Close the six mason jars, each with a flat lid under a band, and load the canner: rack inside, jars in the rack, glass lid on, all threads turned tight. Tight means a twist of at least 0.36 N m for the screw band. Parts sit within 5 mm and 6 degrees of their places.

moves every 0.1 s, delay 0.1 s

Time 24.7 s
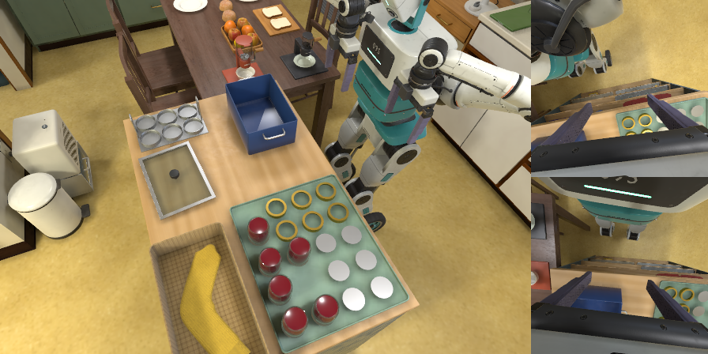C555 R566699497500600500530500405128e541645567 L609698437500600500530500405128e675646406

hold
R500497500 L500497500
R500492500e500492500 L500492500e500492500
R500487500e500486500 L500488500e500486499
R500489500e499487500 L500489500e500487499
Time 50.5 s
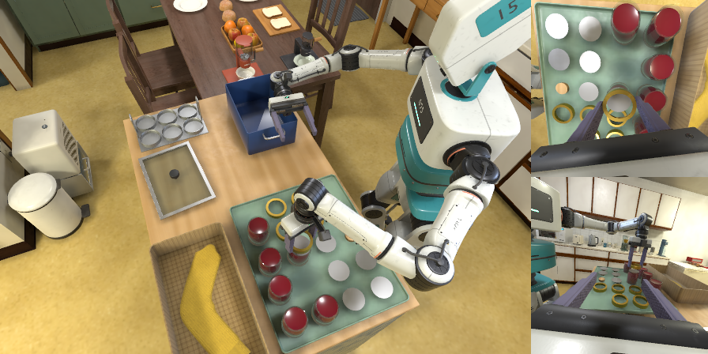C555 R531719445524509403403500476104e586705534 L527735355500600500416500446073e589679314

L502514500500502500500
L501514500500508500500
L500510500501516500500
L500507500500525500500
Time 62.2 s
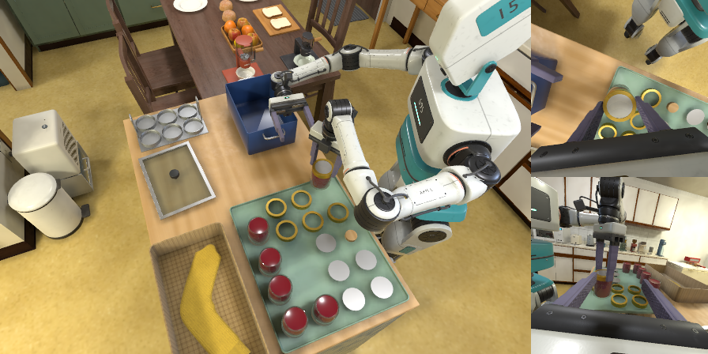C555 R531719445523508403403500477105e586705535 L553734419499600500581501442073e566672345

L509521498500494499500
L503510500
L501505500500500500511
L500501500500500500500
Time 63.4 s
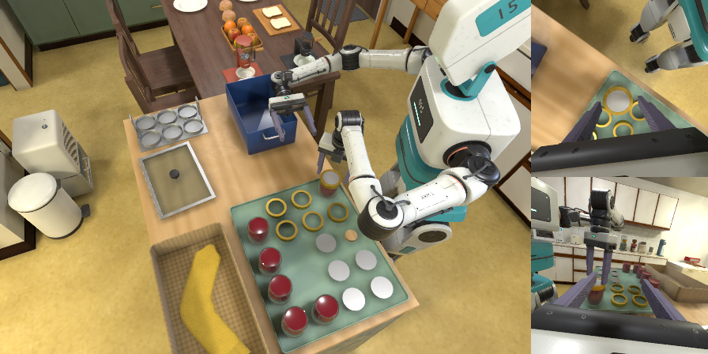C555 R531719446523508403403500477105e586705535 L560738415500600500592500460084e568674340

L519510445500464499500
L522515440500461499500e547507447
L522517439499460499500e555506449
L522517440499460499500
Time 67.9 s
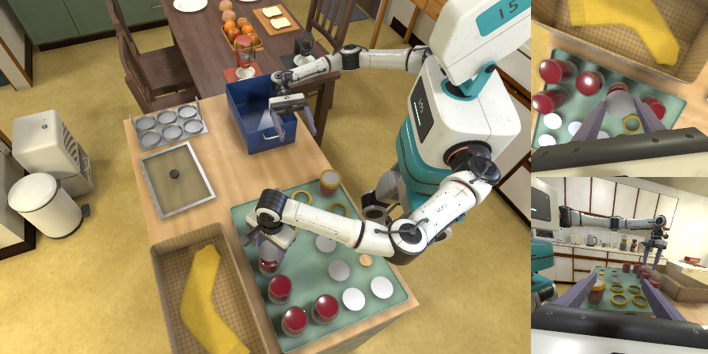C555 R531719445523508403403500477105e586704535 L504734347500600500423500563066e576674327

hold
L501509500
L501517499
L501518499
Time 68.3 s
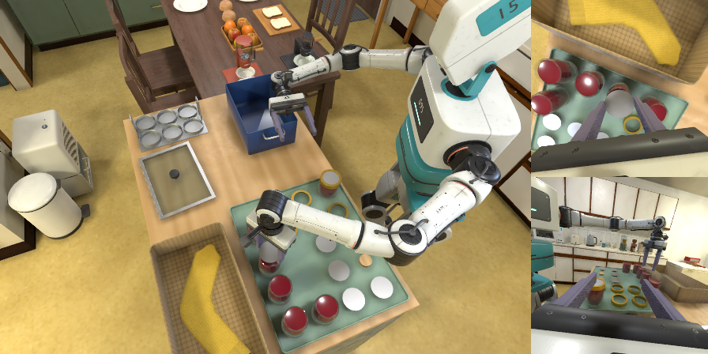C555 R531719445523508403403500477105e586704535 L505736347500600500423500563066e576674327

L500515500
L500509500
L500504500500500501511
hold
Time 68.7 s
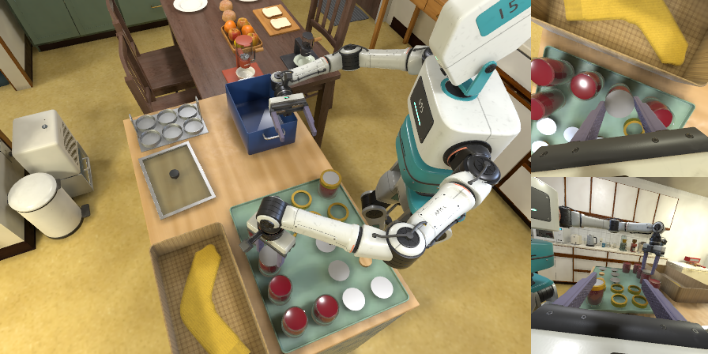C555 R531719445523508403403500477105e586704535 L505742347500600500423500563066e577677326

L500501500500500500500
hold
L500498500
L502490503
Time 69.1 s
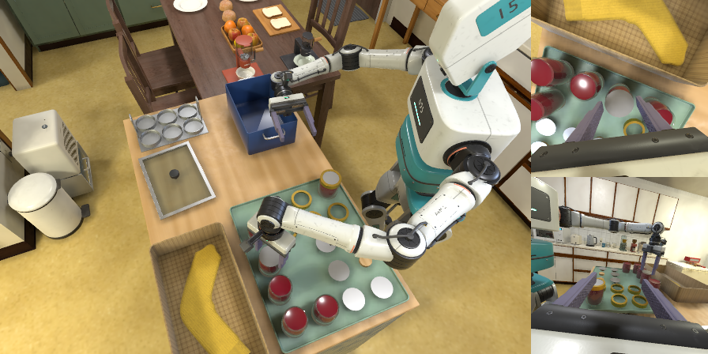C555 R531719445523508403403500477105e586704535 L505742347500600500423500563077e577677326

L504482509500499500500
L511484523500497500500
L518492537500495500510
L523500548500494500500e499495501
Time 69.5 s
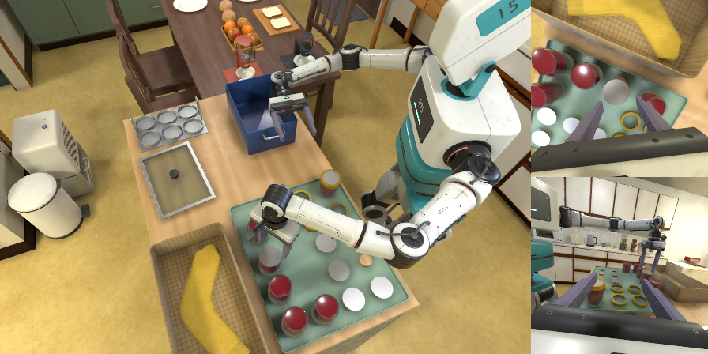C555 R531719445523508403403500477105e586704535 L508736354499600500421500561077e577675325

L525506555500493499500
L527509557500493499500
L527510557501493499500
L527510557501493500500
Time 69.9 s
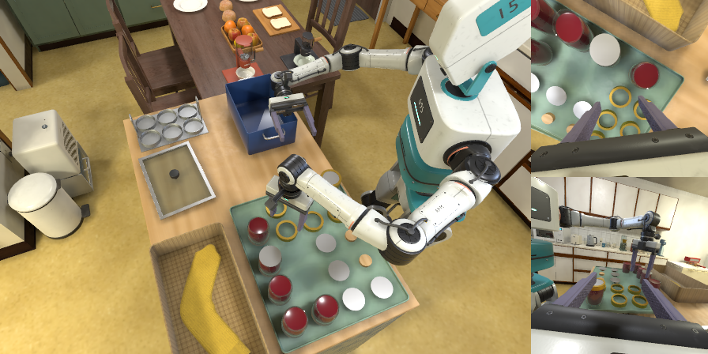C555 R531719445523508403403500477105e586704535 L519739377500600499415500552087e576674327

L527511556501493500500
L525516553501494499500
L522522546501494499500
L516526531
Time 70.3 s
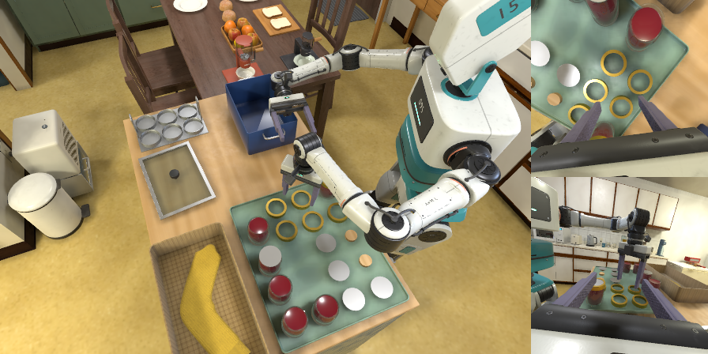C555 R531719445523508403403500477105e586704535 L531745401500600500410500544087e570676335

L508524517501498500500
L503515506
hold
hold
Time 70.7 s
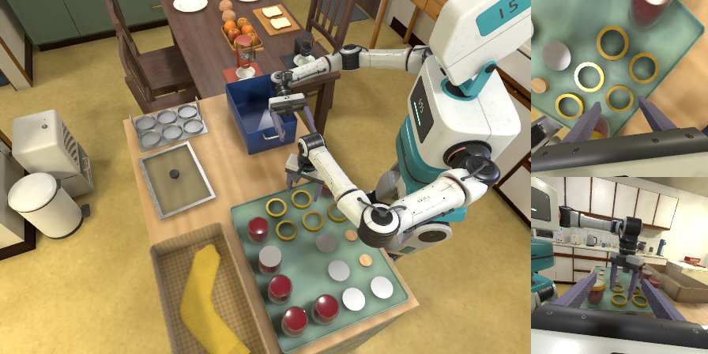C555 R531719445523508403403500477105e586704535 L534753408500600500409500541087e567680341

L500500500
L500502500
L499511500
L499520499
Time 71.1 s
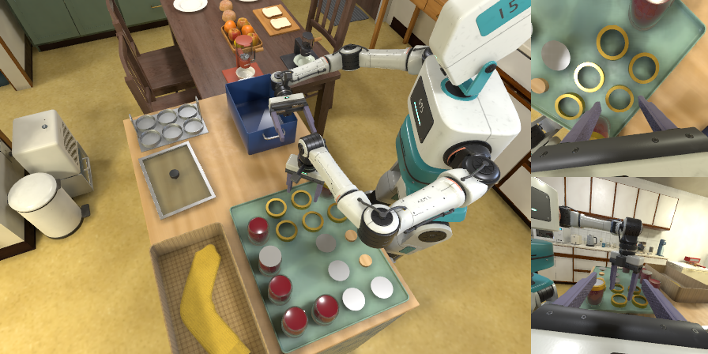C555 R531719445523508403403500477105e586704535 L534753408500600500409500541087e568681340

L500523500
L500520500
L500512500
L500504500499500500481
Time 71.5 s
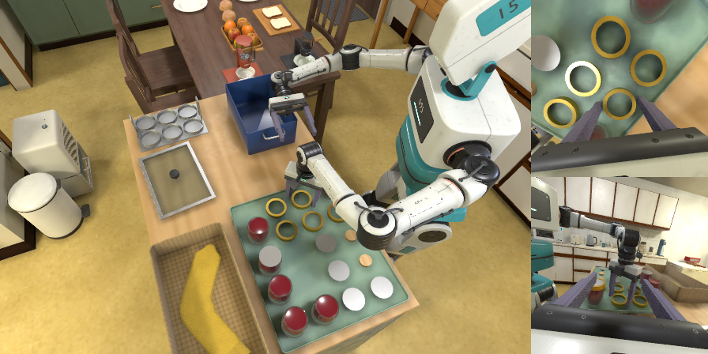C555 R531719445523508403403500477105e586704535 L534763408500600500409500541087e567685341

L500501500
L500500500500500500500e500497500
Le500495499
hold
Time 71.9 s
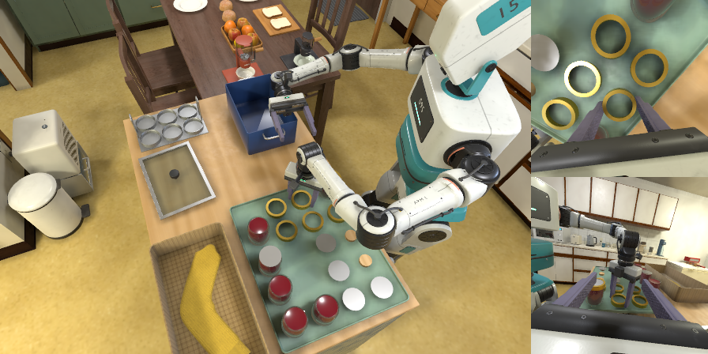C555 R531719445523508403403500477105e586704534 L534763408500600500409500541073e567685341

hold
L500497500500500500493
L500486499500500500504
L499473498500498500500
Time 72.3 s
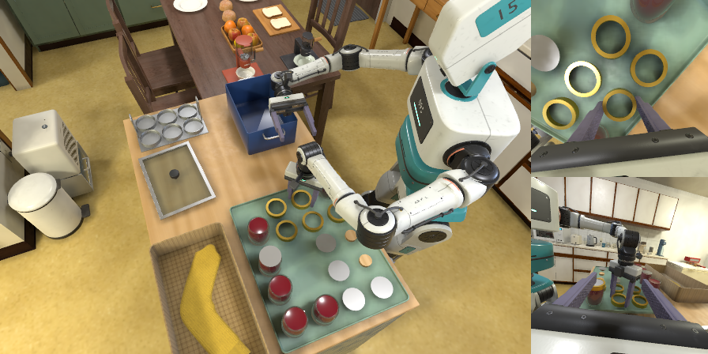C555 R531719445523508403403500477105e586705535 L534762408500600500409500541073e567684341

L494462490500493500500
L490457479500487499500
L483463464500479499500
L477474453500472500500
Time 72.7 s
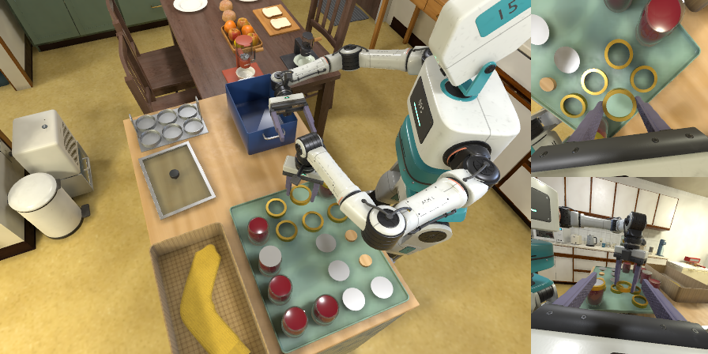C555 R531719445523508403403500477105e586705535 L531746401500600500404500527073e569677338

L474484446500467500500
L473490443499465500500
L472493442499464500500
L472494442499464500500
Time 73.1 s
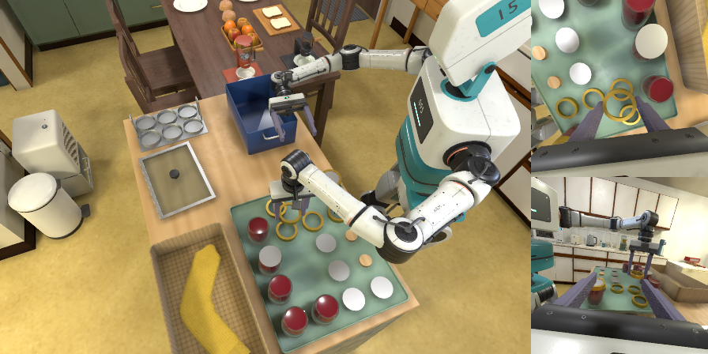C555 R531719445523508403403500477105e586705535 L519739377501600500403501477073e575675328

L472494443499465501500
L474493445499467501500
L479494455499473501500e499494501
L484496468499480501500
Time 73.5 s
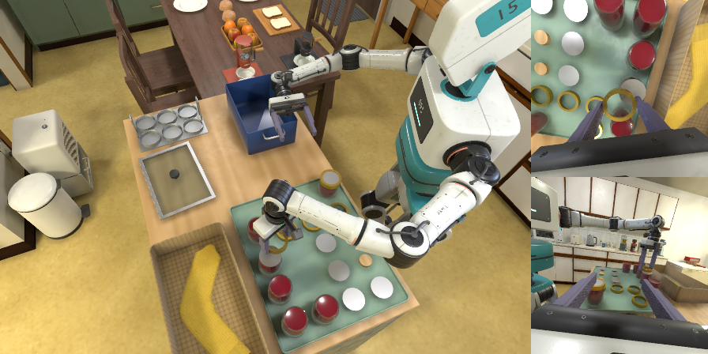C555 R531719445523508403403500477105e586705535 L508736353501600501427501431073e577674326

L491498484499490501500
L497500495499497500500
hold
hold
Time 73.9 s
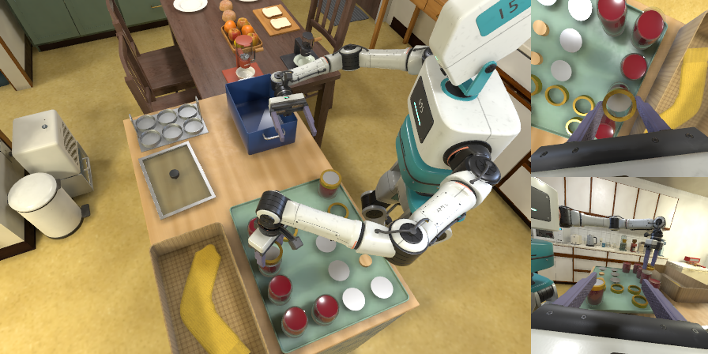C555 R531719445523508403403500477105e586704535 L504735346500600500437500422073e577673327

L501507501
L501513501500502500500
L501514500500509500500
L500511500500517500500
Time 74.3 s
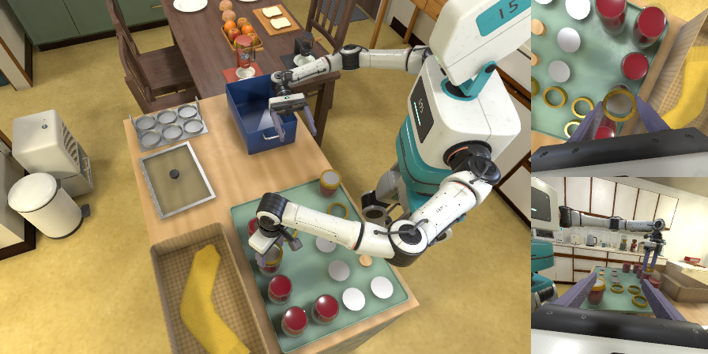C555 R531719445523508403403500477105e586704535 L505739347500600500435500424073e577674326

L500507499500524500500
L500504500500530500500
L500504500500535500500
L500504500500539500500
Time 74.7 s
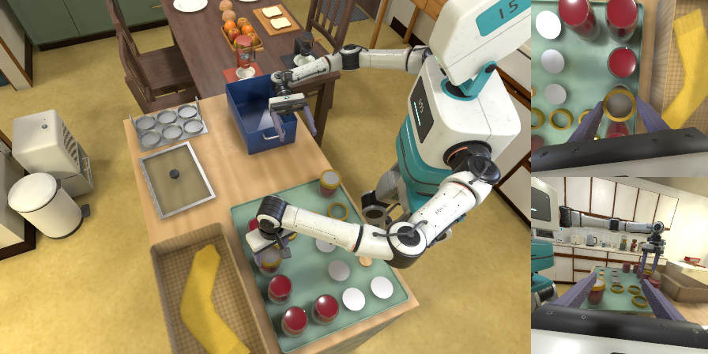C555 R531719445523508403403500477105e586704535 L505742347500600500410500456073e577676326

L500504500500545500500
L500504500500550500500
L500503500501553500500
L500504500500554500500
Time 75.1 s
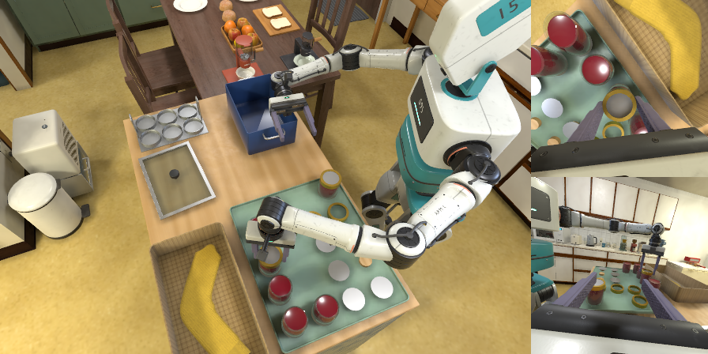C555 R531719445523508403403500477105e586704535 L505743347500600500403500524073e577677326

L499504500500554500500
L499504500501554500500
L500504499500554500500
L500504500500554500500e501499499
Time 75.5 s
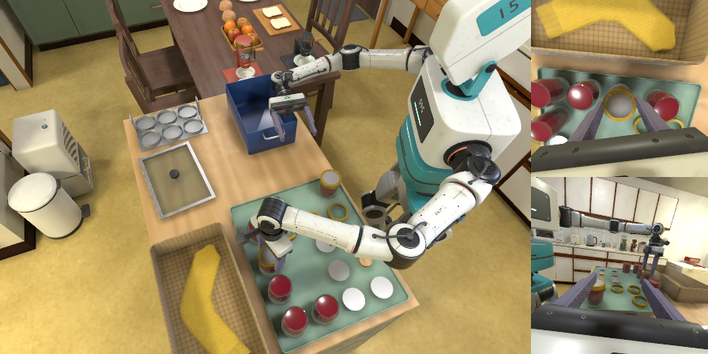C555 R531719445523508403403500477105e586704535 L505743347500600500452500588073e577678326

L500504500500554500500e499497500
L500504500500554500500
L500504499500554499500
L500504499500554499500
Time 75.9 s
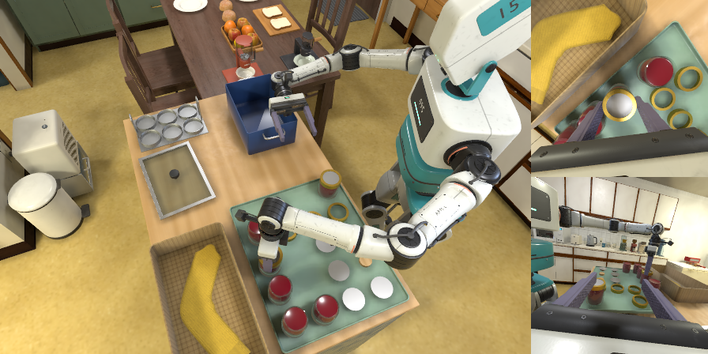C555 R531719445523508403403500477105e586704534 L505743347499600500531500595073e577677326

L500504500500554500500
L500504500500554500500
L500504500500554500500
L500504500500554500500
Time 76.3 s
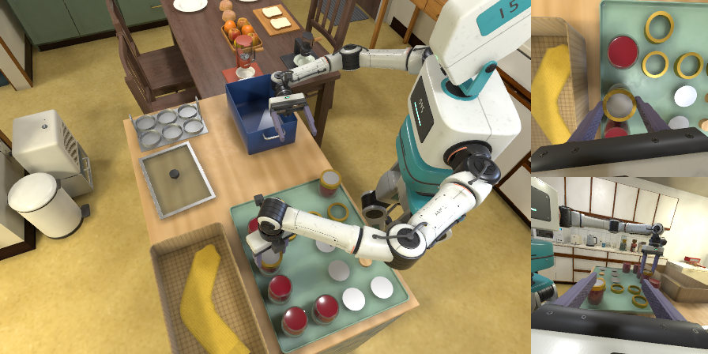C555 R531719445523508403403500477105e586704535 L505744347500600500591500542073e577677326

L500504500499554500500
L500504500499554500500
L500504499500554500500
L500504499500550500500
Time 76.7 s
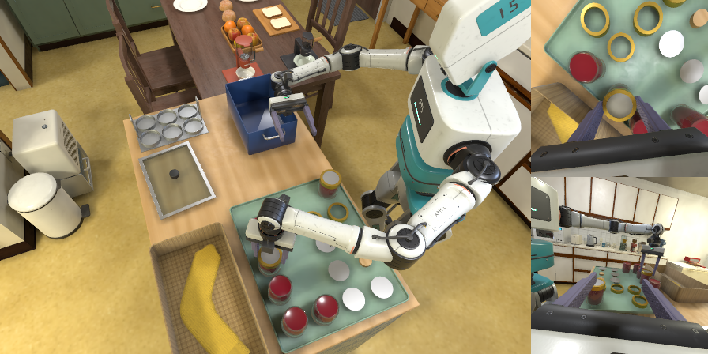C555 R531719445523508403403500477105e586704535 L505744347500600500593500462073e577678326

L500504499499531500500
L500504499499511500500
hold
hold
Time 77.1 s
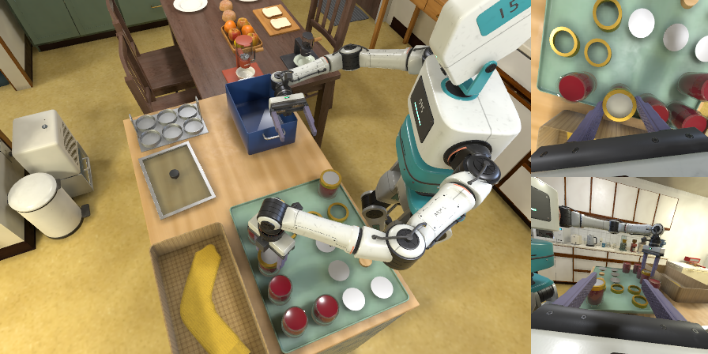C555 R531719445523508403403500477105e586704535 L505744347500600500572500430073e577678326

L501491500500488500500
L503479503500475500500
L509468515500465500500e503484498
L517466527500458500500e504483497
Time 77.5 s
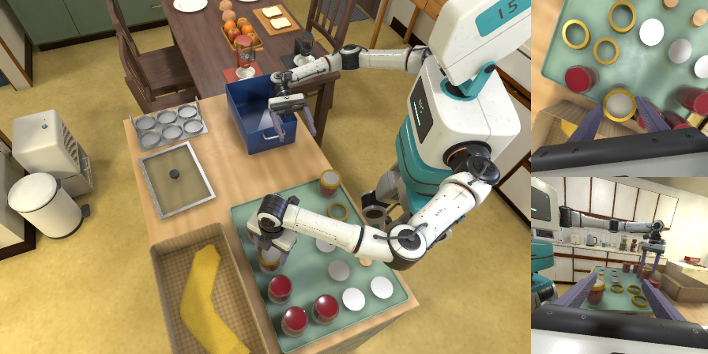C555 R531719445523508403403500477105e586704535 L506739348500600500587500451073e577677325

L522471535500455500500
L525480539500454500500
L525486542501452500500
L525487545501451500500
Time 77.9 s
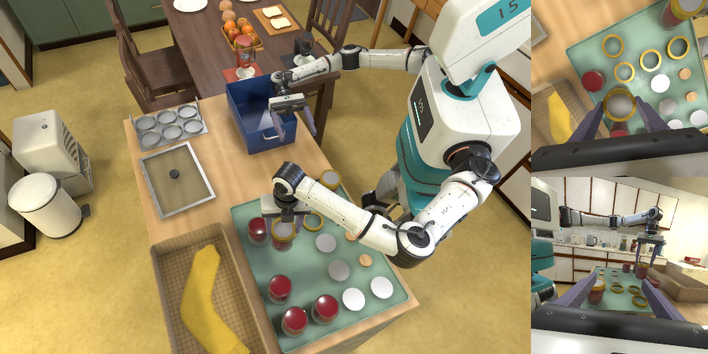C555 R531719445523508403403500477105e586704535 L516728363500600499599501517073e579671324

L525488547501451500500
L524488548501451500500e493484512
L522488548501451500500e494469517
L520488549500450500500e492470522
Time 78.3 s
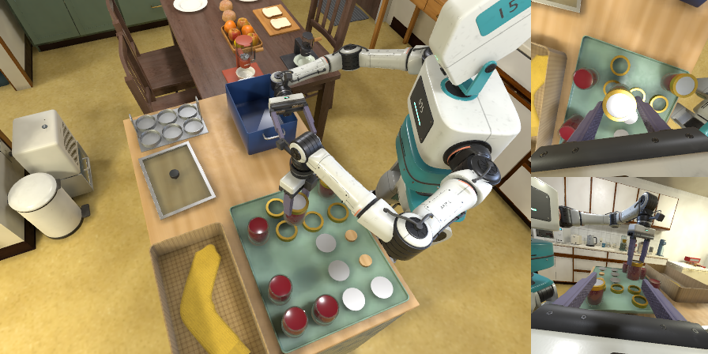C555 R531719445523508403403500477105e586704534 L526724384499600500561501579073e577667327

L519488551500448500500e488478528
L516488553501447500500e486483532
L513487555501446500500e486482538
L508487556501446500500e487481544
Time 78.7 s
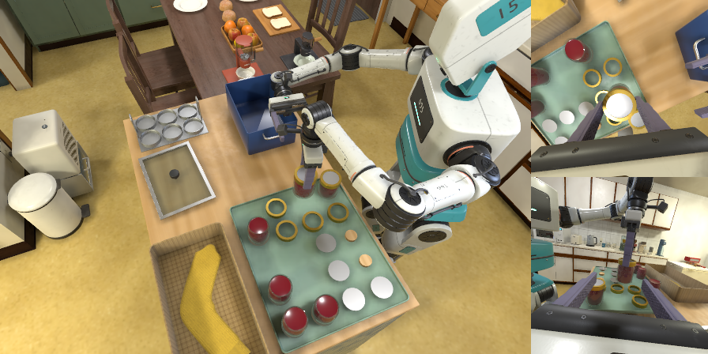C555 R531719445523508403403500477105e586704535 L534719407500600500487500599073e572657339

L503488556500446500500e489483548
L497488556500446500500e492484553
L492487556500447501500
L488487554500448501500
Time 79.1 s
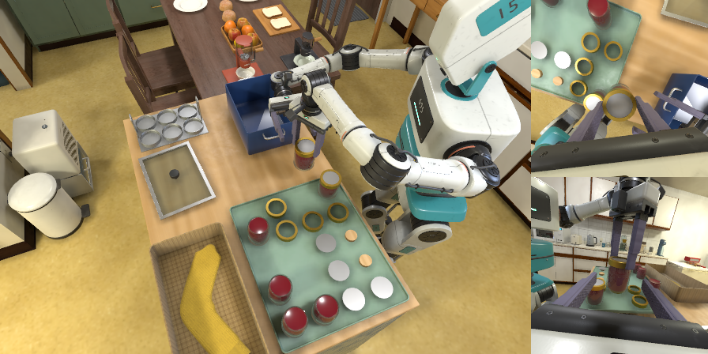C555 R531719445523508403403500477105e586704535 L535714431501600499418501558073e567649361

L488489549501452501500
L490492537501463501500
L493494524500476501500
L497496511500488501500
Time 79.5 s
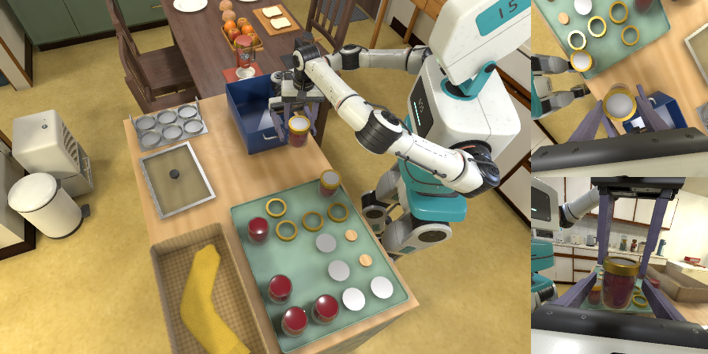C555 R531719445523508403403500477105e586704535 L530710451501600500400501498073e567647384

R500500500500500500460
R500500500500500500460 L499498499
R500500500500500500460
R501500500500500500470 L500499500500500500500
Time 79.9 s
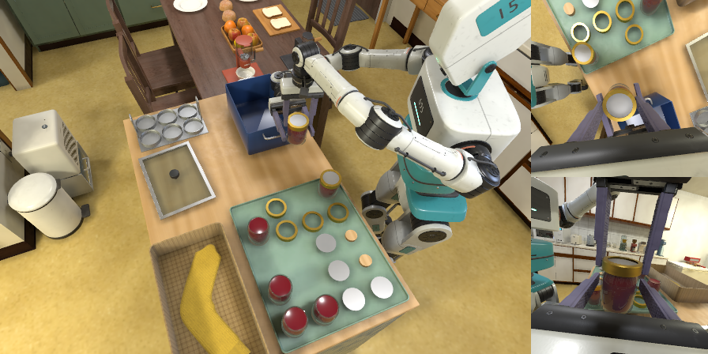C555 R531719445523508403403500477081e586704534 L529710452500600500400500492073e568647388

hold
hold
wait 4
L501499500500522500500
L501499500500545500500
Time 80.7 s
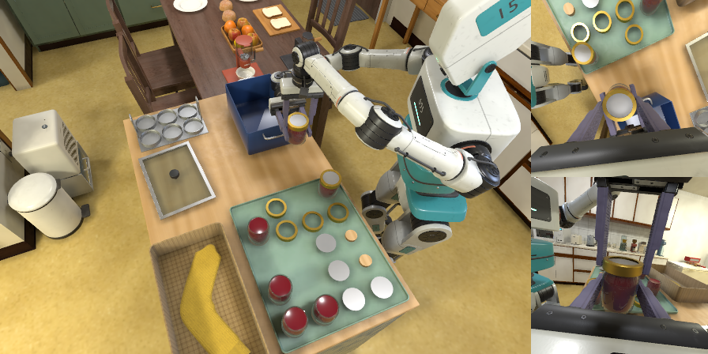C555 R531719445523508403403500477071e586704535 L529710452500600500400500492073e568647388

L500499500500552500500
L500500500500553499500
L500499500500553499500
L500500500500553500500
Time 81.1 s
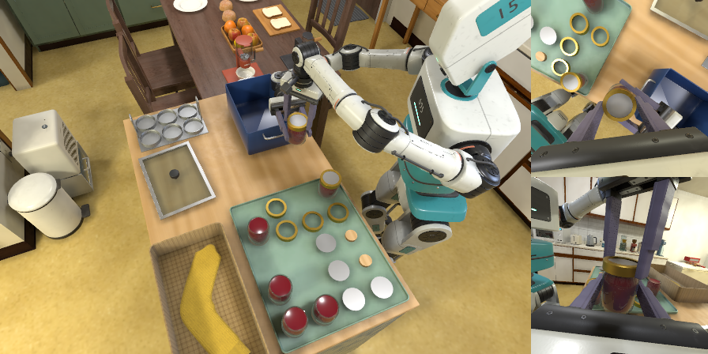C555 R531719445522508403403500477071e587704535 L529710452500600499420500561073e567650388

L500499500501553500500
L501499500500553500500
L501499500500553500500
L500500501500553499500
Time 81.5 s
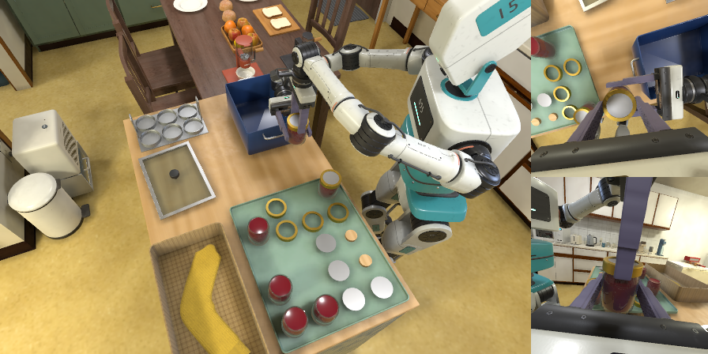C555 R531719445523508403403500477071e586704535 L529710452499600500488500599073e566652387

L500500501500553499500
L501500500500553500500
L501499500501553500500
L500499500500553499500
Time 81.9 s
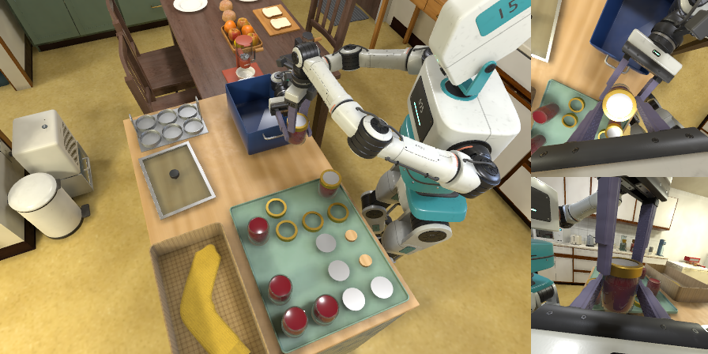C555 R531720446523508403403500477071e587705535 L529710452499600499564501577073e565655387

L501499501500553499500
L501500501500553499500
L501499500500553499500
L501499500500553499500
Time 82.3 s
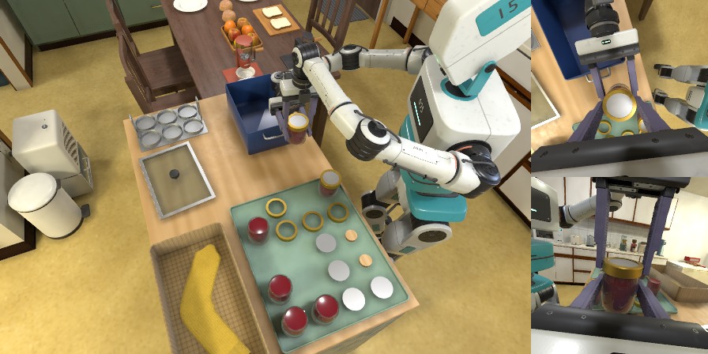C555 R531719446523508403403500477071e587705535 L529710452500600500600500508073e564657387

L501500500500553500500
L501500500500553499500
L501499500500554499500
L501499500500554499500
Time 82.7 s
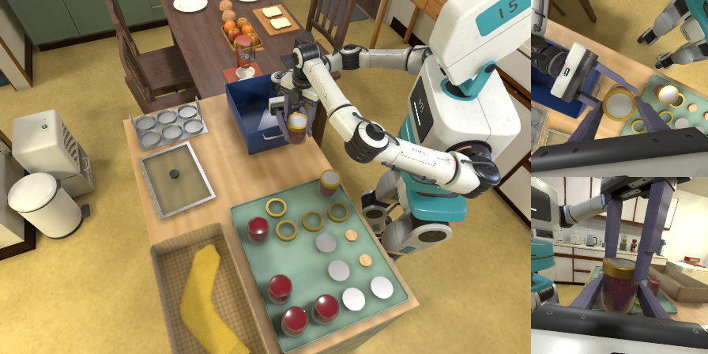C555 R531720445523508403403500477071e587705535 L529711452499600500581500441073e563659387

L501499500500553500500
L501500501500554500500
R500499500500499500500 L500499500500484500500
hold
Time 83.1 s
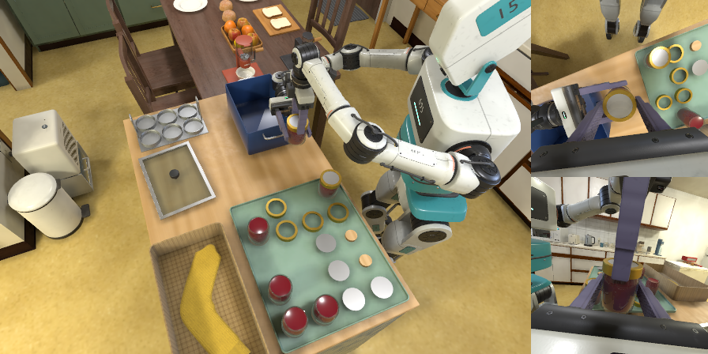C555 R531720445520508402402500479071e587705536 L529711452500600500505500400074e563660387

R497498498 L500498499500476500500
hold
hold
L501500501500507500500
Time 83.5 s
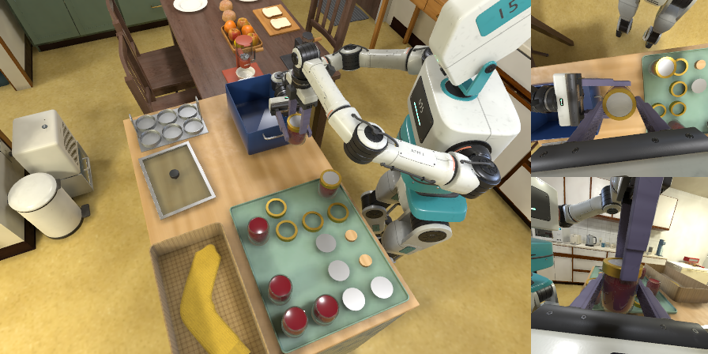C555 R531720445522508403402499478071e587705535 L529710452499600500538500407073e563659387

L501500500500514500500
L502499501500517500500
L502499501500517500500
L502500501500517499500
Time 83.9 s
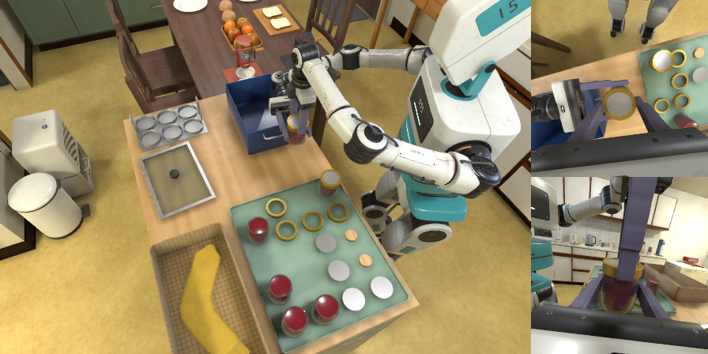C555 R531720445522508403402499478071e587705535 L529710452499600500522500402073e563660387

L502500501500517499500
L501499500500511500500
hold
L501499500
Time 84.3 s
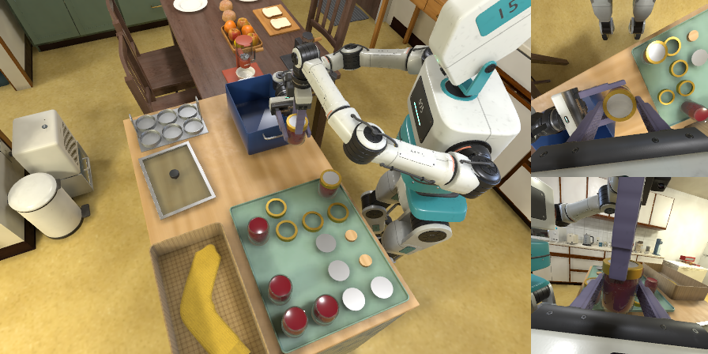C555 R530720445519508402402500481071e588705536 L529710452499600500504500400074e563660387

hold
R502499500500497500534
hold
R502499500500497499500 L501500498
L503505489
L506511477500499500500
L507514464500481500500
